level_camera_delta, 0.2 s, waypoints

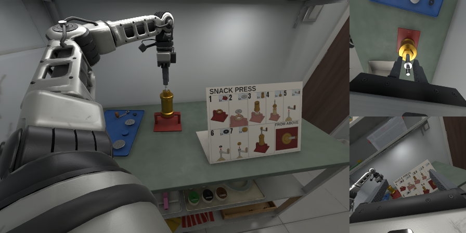R 361 14 54, 5 7 100, 95 31 -7, 110. L -39 199 550, 0 100 0, 5 0 100, 29. Base. Head 50 36. Camera 1232, 0 59 81, 100 0 0

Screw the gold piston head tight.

R500500500 L500500500500500500500 E499500
